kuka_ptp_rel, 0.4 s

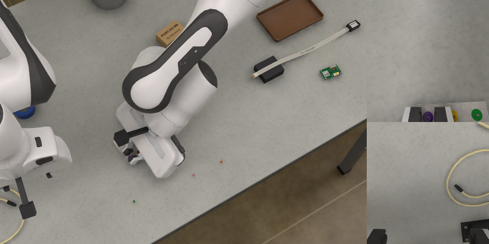R joints -1 -12 -14 164 -3 26 -175, 413 -445 154, 4 2 -100, -29 -96 -3, 80. L joints 15 64 50 101 65 -4 52, 438 -217 19, -4 -73 -69, -100 6 0, 12. Camera 913 -440 1248, -35 27 -90, 59 81 2

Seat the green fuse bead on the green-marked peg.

L: PTP_REL {A1 5.19, A2 -5.05, A3 -7.11, A4 -2.87, A5 -1.67, A6 5.91, A7 8.32}
